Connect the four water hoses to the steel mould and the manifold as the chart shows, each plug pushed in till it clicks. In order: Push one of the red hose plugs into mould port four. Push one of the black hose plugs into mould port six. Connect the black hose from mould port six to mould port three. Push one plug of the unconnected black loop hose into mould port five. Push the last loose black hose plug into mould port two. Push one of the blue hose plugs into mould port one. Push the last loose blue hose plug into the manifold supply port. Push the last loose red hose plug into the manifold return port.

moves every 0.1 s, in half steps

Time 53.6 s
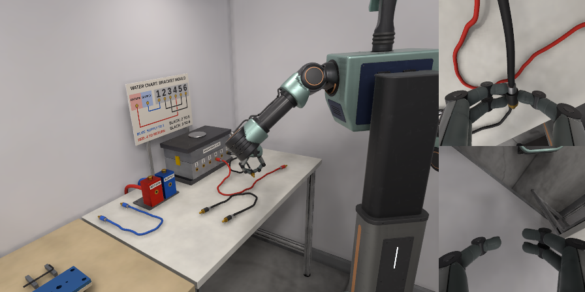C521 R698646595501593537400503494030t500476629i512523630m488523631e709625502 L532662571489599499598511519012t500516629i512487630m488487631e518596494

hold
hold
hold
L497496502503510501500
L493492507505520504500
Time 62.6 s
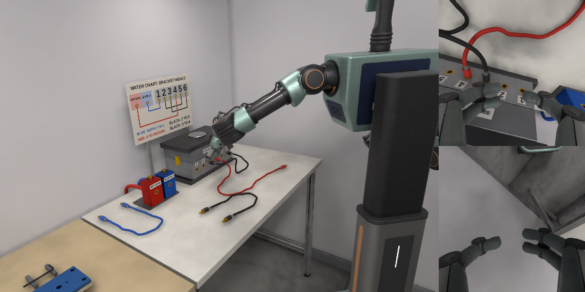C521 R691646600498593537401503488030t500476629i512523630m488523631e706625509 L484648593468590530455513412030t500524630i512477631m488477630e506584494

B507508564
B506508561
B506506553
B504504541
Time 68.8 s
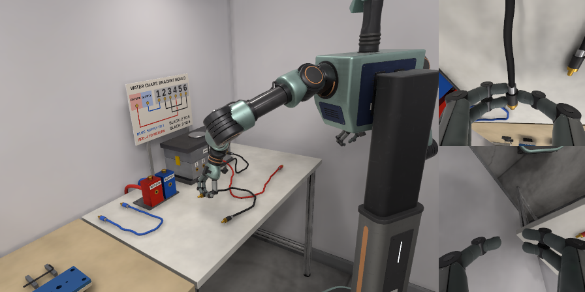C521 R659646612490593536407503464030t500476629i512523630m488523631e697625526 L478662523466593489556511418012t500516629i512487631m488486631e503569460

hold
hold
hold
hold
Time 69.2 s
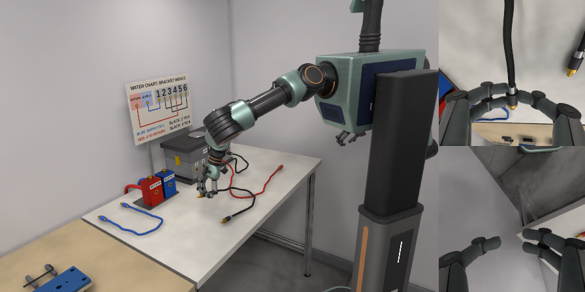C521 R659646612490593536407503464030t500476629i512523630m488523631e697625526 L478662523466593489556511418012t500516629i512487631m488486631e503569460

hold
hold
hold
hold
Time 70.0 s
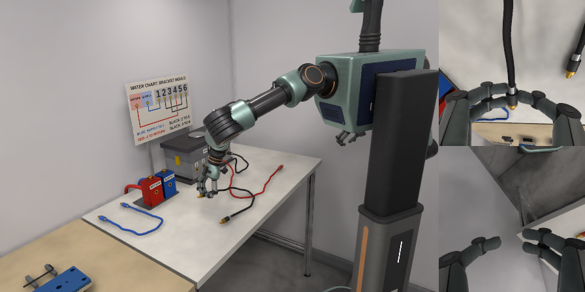C521 R659646612490593536407503464030t500476629i512523630m488523631e697625526 L478662523466593489556511418012t500516629i512487631m488486631e503569460

L507492515502508499500
L515488533506516498500
L521482555511522498500
L526480574513528499500
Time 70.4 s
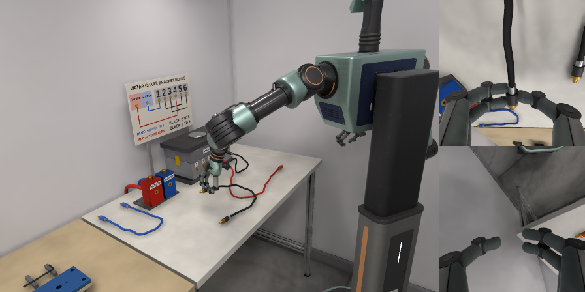C521 R659646612490593536407503464030t500476629i512523630m488523631e697625526 L481660532466594498546515412012t500516629i512487631m488486631e504573460

L529478586514534500500
L530478588514536500500
L531480589513534501500
L531484592512534504500
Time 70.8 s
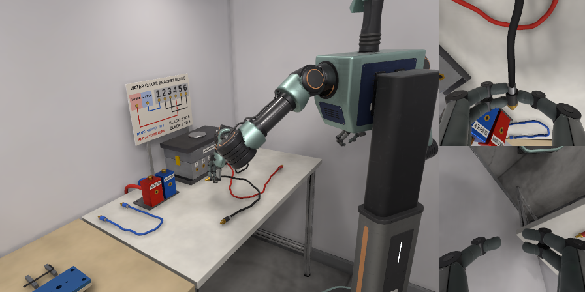C521 R659646612490593536407503464030t500476629i512523630m488523631e697625526 L487656551468594516523523405012t500516629i512487631m488486631e512590462

L533486595510536505500
L532486594508536505500
L533488595505534504500
L532492598503536505500
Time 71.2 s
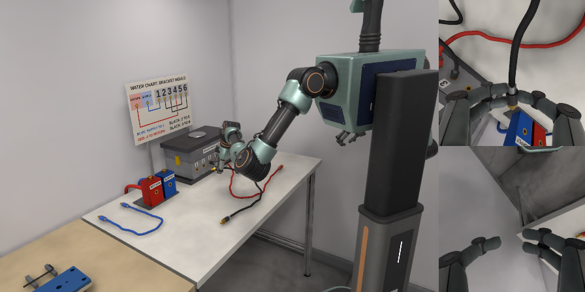C521 R659646612490593536407503464030t500476629i512523630m488523631e697625526 L494654573472592528497528404012t500516629i512487631m488486630e525610477

L532496598500536507500
L531498596497534507500
L534498600496534505500
L531500596494532506500
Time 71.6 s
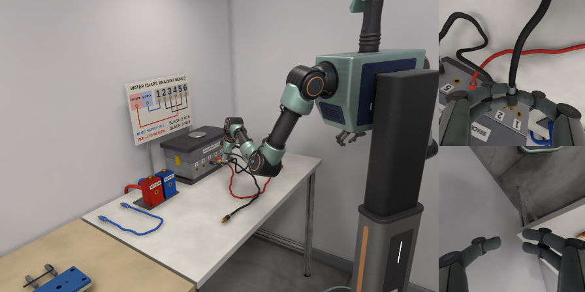C521 R659646612490593536407503464030t500476629i512523630m488523631e697625526 L500654594476591533471525408012t500516629i512487630m488486630e539619499

L532500598493532507500
L534502600493534507500
L532504598490534507500
L529510596489532505500
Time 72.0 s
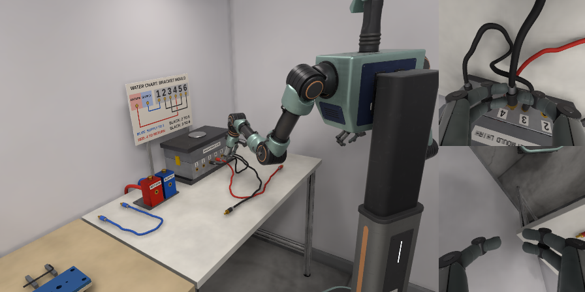C521 R659646612490593536407503464030t500476629i512523630m488523631e697625526 L506655613479592532451518415012t500516629i512487630m488486630e548618522

L525522594489530505500
L517538582491526504500
L508542552494516502500
L500538526498508501500
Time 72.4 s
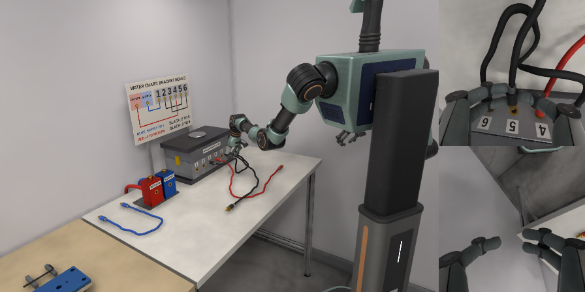C521 R659646612489593535407503464030t500476629i512523630m488523631e698625526 L510664631483594528435511425012t500516629i512487630m488486630e551609540

L497524507
L497508499
hold
hold
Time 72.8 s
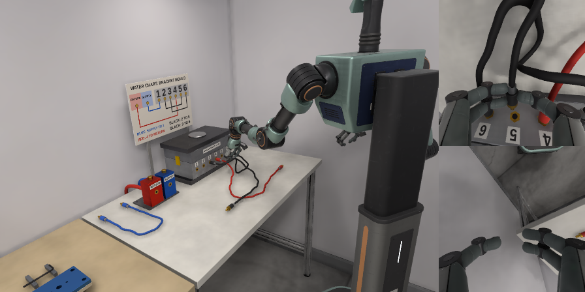C521 R659646612489593536407503464030t500476629i512523630m488523631e698625526 L510666631483594529435511425012t500516629i512487630m488486630e550608541

hold
hold
hold
L498498497
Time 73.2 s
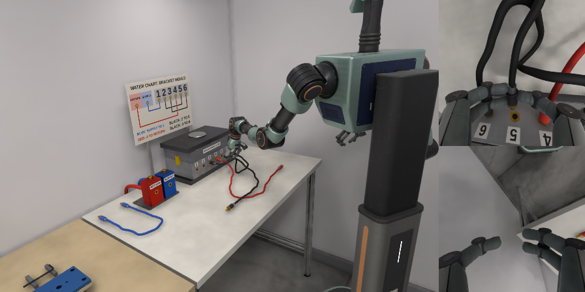C521 R659646612489593535407503464030t500476629i512523630m488523631e698625526 L509666631483594529435511425012t500516629i512487630m488486630e550608541

hold
hold
hold
hold
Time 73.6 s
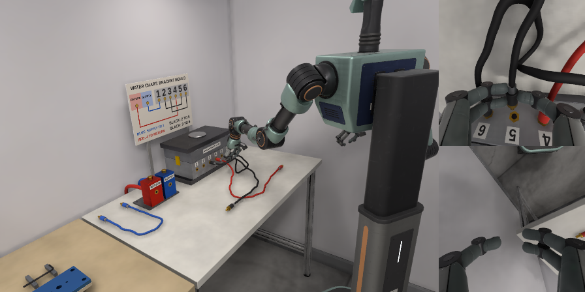C521 R659646612489593536407503464030t500476629i512523630m488523631e698625526 L509666631483594529435511425012t500516629i512487630m488486630e550608541

hold
Li500510495
hold
hold
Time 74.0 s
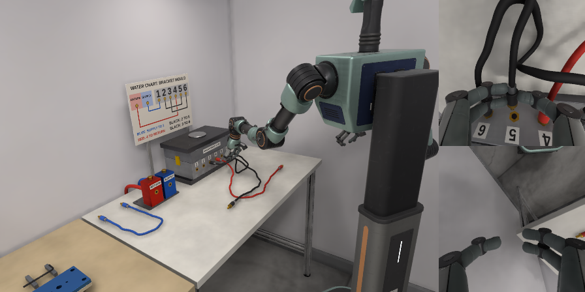C521 R659646612489593536407503464030t500476629i512523630m488523631e698625526 L509666631483594529435511425012t500516629i512487631m488486630e550608541

hold
hold
L494498499500498500500
L487496501
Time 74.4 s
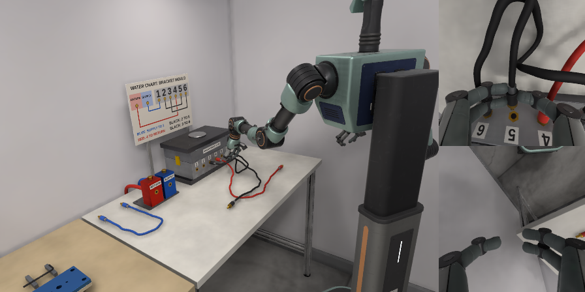C521 R659646612489593536407503464030t500476629i512523630m488523631e698625526 L508666631482594529435511424012t500516629i512487631m488486630e550608541

L481496508499498498500
L480498513
L482498512
L485496510
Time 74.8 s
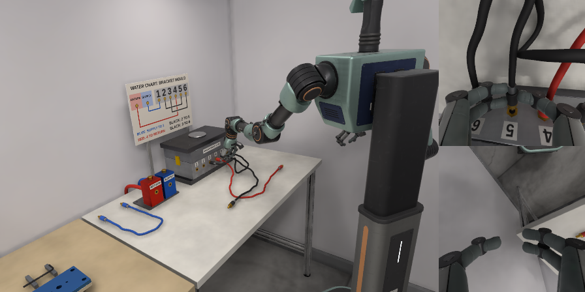C521 R659646612489593536407503464030t500476629i512523630m488523631e698625526 L504666634483594528436511424012t500516629i512487631m488486630e547603545

L487496509
L487496509501500502500
L485498510
L480498513
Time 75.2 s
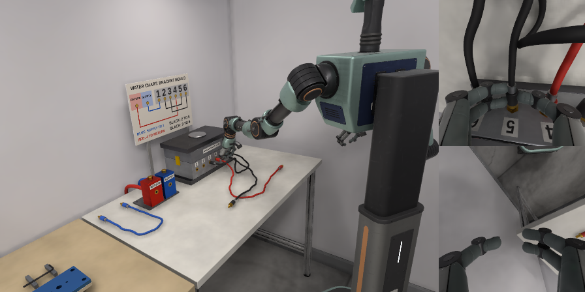C521 R660646611489593536407503464030t500476629i512523630m488523631e698625526 L502666636482594528436511424012t500516629i512487631m488486630e545599548

L475498516
L475498516
Li500511493m500512494
hold
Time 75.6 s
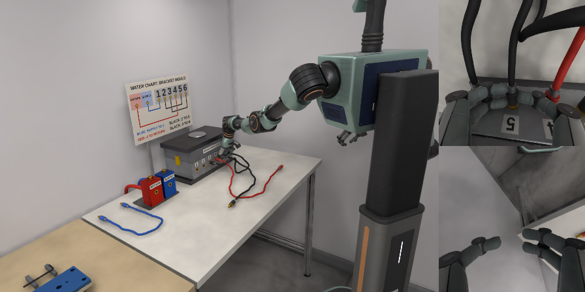C521 R660646611489593536407503464030t500476629i512523630m488523631e698625526 L501666637482595527436510424012t500516629i512487630m488487630e543594552

L489498505
L496498498
L503498493
L506498491
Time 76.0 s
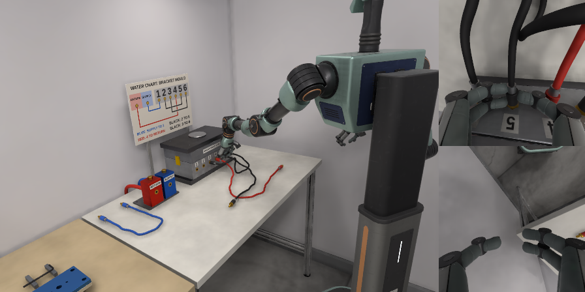C521 R659646612489593535407503464030t500476629i512523630m488523631e697625526 L500666637482594528436510424012t500516629i512487630m488487631e544597550

L506498491
hold
hold
hold
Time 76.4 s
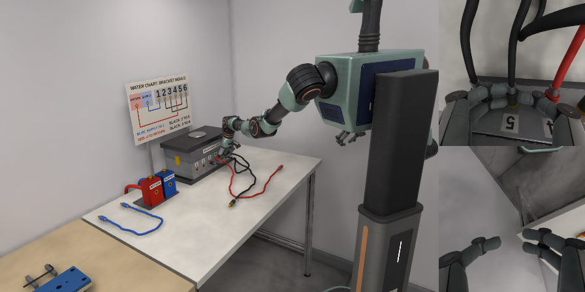C521 R659646612489593535407503464030t500476629i512523630m488523631e698625526 L500666637482594528436510424012t500515630i512487630m488487631e544598549

Lt500489493i500509495m500509495
Lt500496498i500503499m500503499
Lt500501500i500499500m500499500
Lt500502500i500498500m500498500
Lt500504500i500497500m500496500
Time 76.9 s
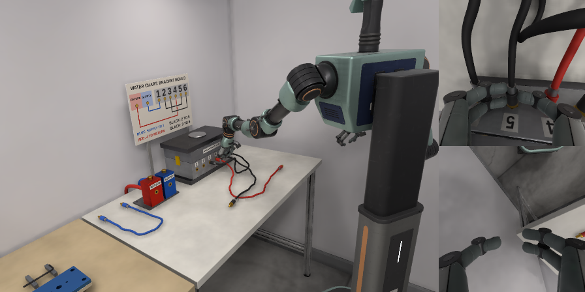C521 R659646612489593536407503464030t500476629i512523630m488523631e698625526 L501666637482594528436510424014t500517630i512485631m488485631e544598549

Lt500505500i500496500m500495500
Lt500509500i500492500m500492500
Lt500510501
Lt500510501
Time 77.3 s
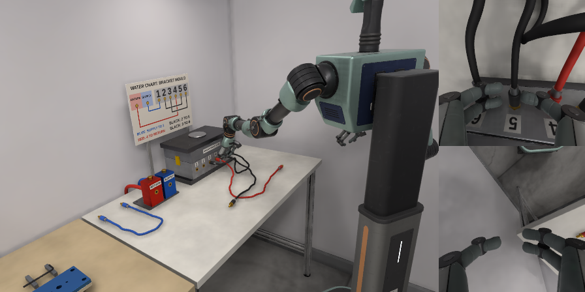C521 R660646612489593535407503464030t500476629i512523630m488523631e698625526 L502666637482594528436511424026t500522628i512479631m488478631e545598549

hold
Lt500508502i500498500
hold
L495500489
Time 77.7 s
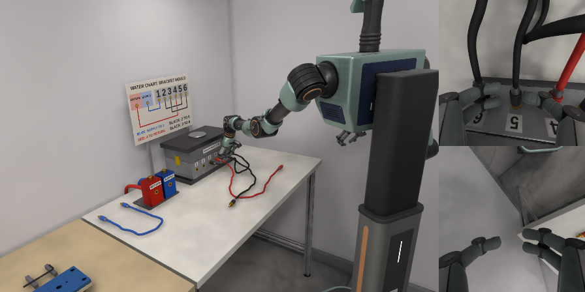C521 R660646612489593535407503464030t500476629i512523630m488523631e698625526 L502665638482594528436511424030t500524629i512478630m488477631e545598549

L502484484t500507502i500498500
L509464477i500499500
L516448466503494498500t500505502
L521436455505488497500t500498500i500501500
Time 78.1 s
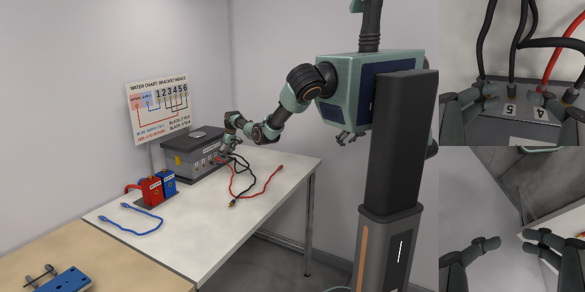C521 R659646612489593535407503464030t500476629i512523630m488523631e698625526 L504657632482594529438512422037t500530631i512476631m488477631e546604544

L519442438508478495500t500495499
L513456418513466491500t500494499
L508470402517458489500
L505478394517454489500
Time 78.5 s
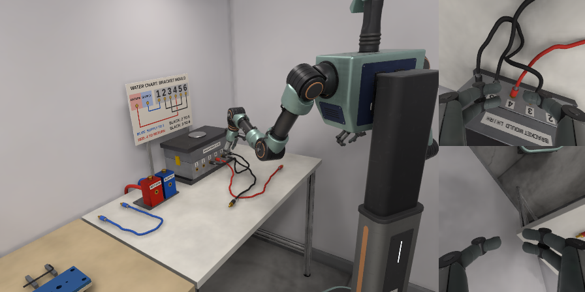C521 R659646612489593535407503464030t500476629i512523630m488523631e698625526 L507649615480592534460524411031t500524630i512477630m488477631e548615527

L505484390516450487500
L505488390514450484500
L505490390511450484500
L505494390507450486500
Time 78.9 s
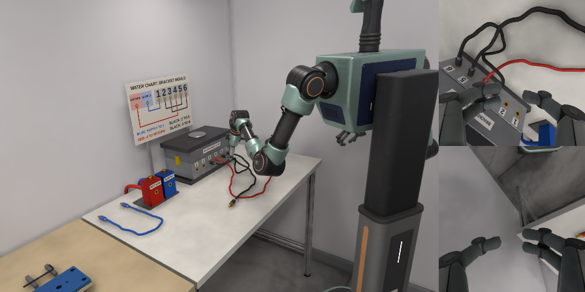C521 R659646612489593536407503464030t500476629i512523630m488523631e698625526 L507646592477591534497535406030t500524630i512477630m488477631e543621503

L504498392505450485500
L505504390502448484500
L504510392497448488500
L505516397491448489500
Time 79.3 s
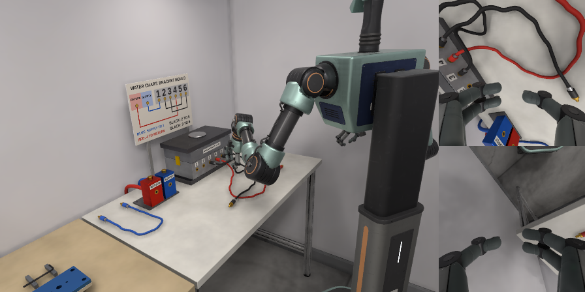C521 R659646612489593536407503464030t500476629i512523630m488523631e698625526 L508648568474593525535533413030t500524630i512477630m488477631e534616480

L504522407486452493500
L504528414481454493500
L505532423478456495500
L505536430476460499500
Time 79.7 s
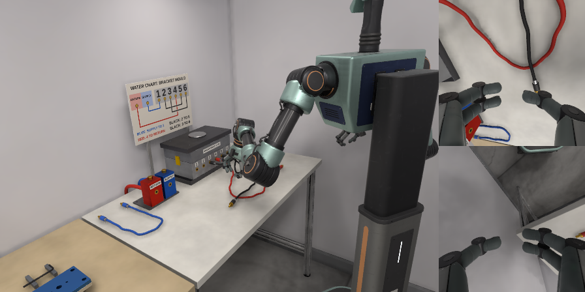C521 R659646612489593536407503464030t500476629i512523630m488523631e698625526 L509654550473596503564520426030t500524630i512477630m488477631e532612471

L504544433473464503500
L504554436474464505500
L504556447479470504500
L504548466486482504500
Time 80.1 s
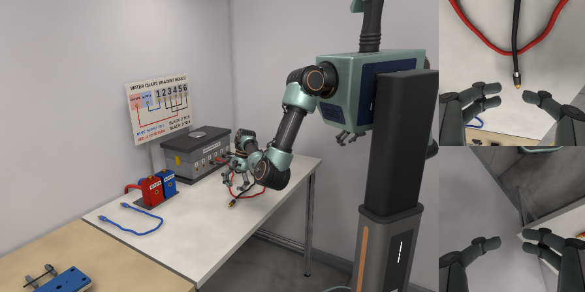C521 R659646612489593536407503464030t500476629i512523630m488523631e697625526 L509666538472594480579511440030t500524630i512477630m488477631e541617472

L502536482492492503500
L500518493
L501504497
hold
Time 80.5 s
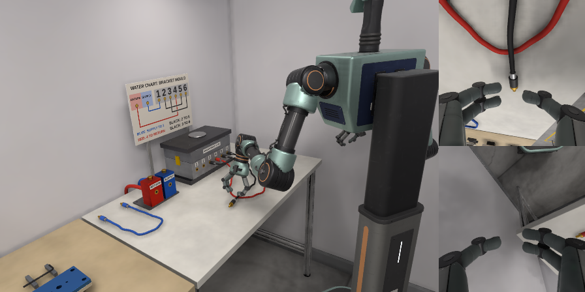C521 R659646612489593536407503464030t500476629i512523630m488523631e697625526 L509670536472593478580510441030t500524630i512477630m488477631e544619472

L502498499500498500500
hold
hold
L497508495505502497500
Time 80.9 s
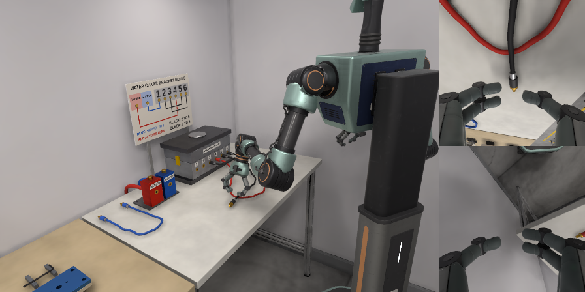C521 R659646612489593536407503464030t500476629i512523630m488523631e697625526 L509670536473594478581510442030t500524630i512477630m488477631e544619473

L495520492511502495500
L492534488511500495500
L495544492507500496500t500497500i500503500m500503500
L498540497503500498500t500499499i500502500m500502499
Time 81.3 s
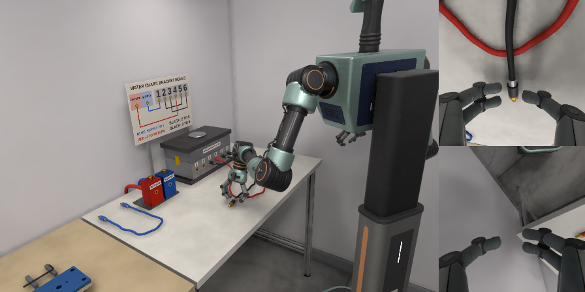C521 R659646612489593536407503464030t500476629i512523630m488523631e698625526 L507677535475595483581511442029t500523630i512478630m488477631e541616468

L502528499t500495497i500505498m500506497
L502514499t500500499i500501499m500502499
Lt500496499i500504499m500504499
Lt500501501i500499501m500499501
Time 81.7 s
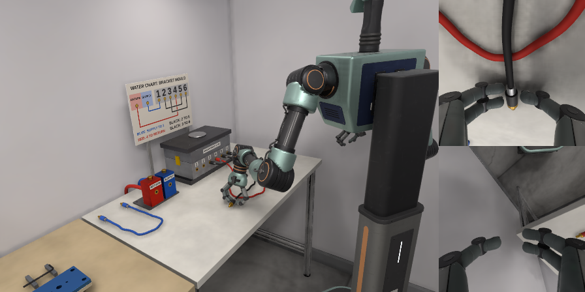C521 R659646612489593536407503464030t500476629i512523630m488523631e698625526 L507681535476596484581511442021t500520628i512482629m488482629e543617468

Lt500498500i500502500m500501500
Lt500499501i500502501m500502501
Lt500496501i500504501m500504501
Lt500496501i500504501m500504501
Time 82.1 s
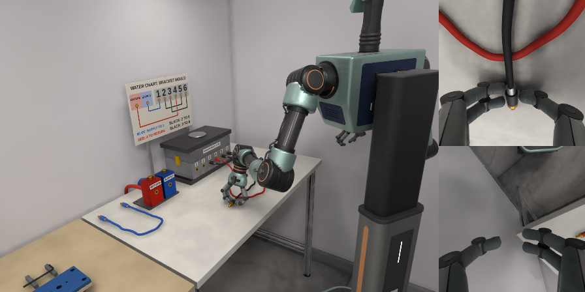C521 R659646612489593536407503464030t500476629i512523630m488523631e697625526 L507681535476596484581511442017t500518629i512484630m488484630e543617468

Lt500496500i500505500m500504500
Lt500501500i500505500m500505500
L502498499t500499499i500502499m500502499
Lt500493495i500505496m500505497
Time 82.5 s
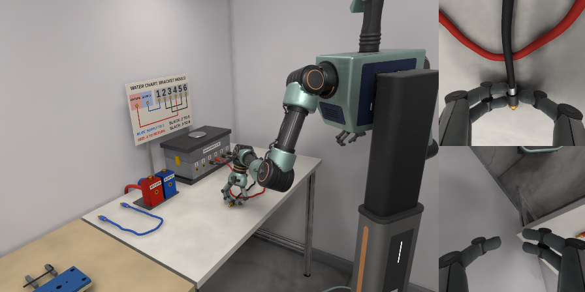C521 R659646612489593536407503464030t500476629i512523630m488523631e697625526 L507681535476596484581511442014t500517630i512487631m488487631e543617468

Lt500486492i500509494m500508495
Lt500486492i500510495m500510495
Lt500486492i500510495m500511494
Lt500486492i500511495m500512494
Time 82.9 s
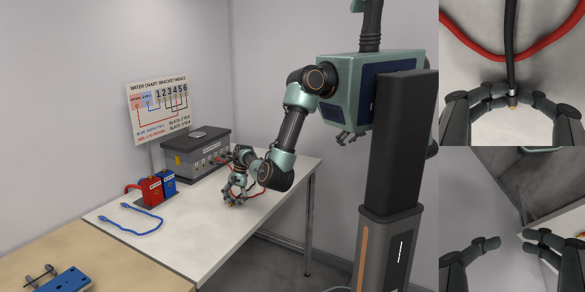C521 R659646612489593536407503464030t500476629i512523630m488523631e697625526 L507681535476596484581511442012t500516629i512488630m488486630e543617468

hold
hold
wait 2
L503480501
L502458499
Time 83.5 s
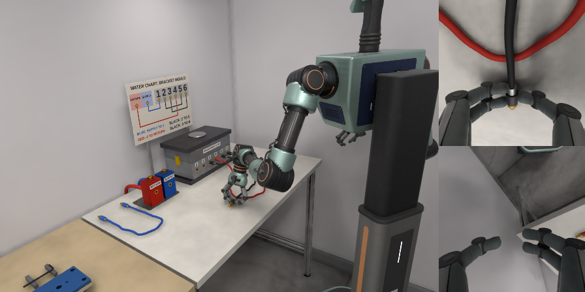C521 R659646612489593536407503464030t500476629i512523630m488523631e697625526 L508679535476596484581511442012t500515629i512488630m488486630e543617468

L502436499
L502424499
L502430499
L501450497
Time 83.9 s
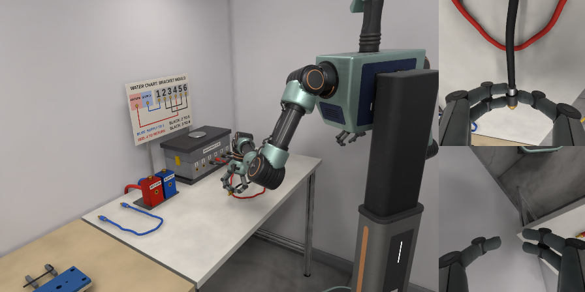C521 R659646612489593536407503464030t500476629i512523630m488523631e697625526 L508667535475596484581511442012t500515629i512488630m488486630e534612466

L501472497
hold
hold
hold
L500494507504508500500
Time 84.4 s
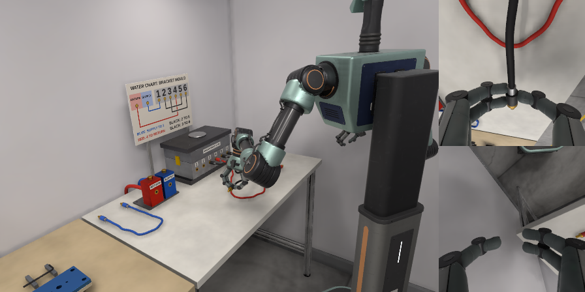C521 R659646612489593536407503464030t500476629i512523630m488523631e697625526 L508662535476596484581511442012t500515629i512488630m488486630e532610466

L496490517509516499500
L495484525514526500500
L493482533517534501500
L492480539518538502500
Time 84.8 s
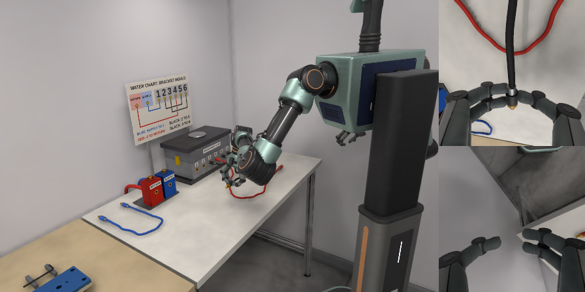C521 R659646612489593536407503464030t500476629i512523630m488523631e697625526 L506660541474597497570517430012t500515629i512488630m488486630e527605463

L491480544517542504500
L490482547514544507500
L489482550513546508500
L489484553511546510500
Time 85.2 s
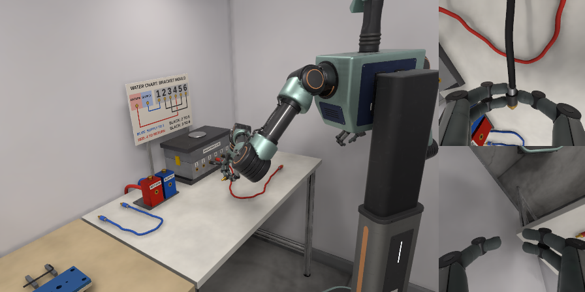C521 R659646612489593536407503464030t500476629i512523630m488523631e697625526 L504656551472595516543527414011t500515629i512488630m488486630e523602463

L487486554508546512500
L486490559501550513500
L485494562496552512500
L486500564493552514500
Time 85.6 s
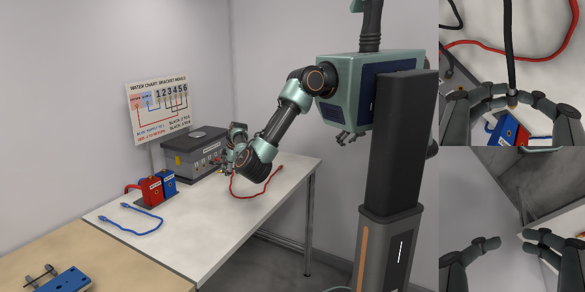C521 R659646612490593536407503464030t500476629i512523630m488523631e697625526 L500654564473592528507530405011t500515629i512488630m488486630e526608470

L485506565491552515500
L485512565488552515500
L485516565487552513500
L484526567489552512500
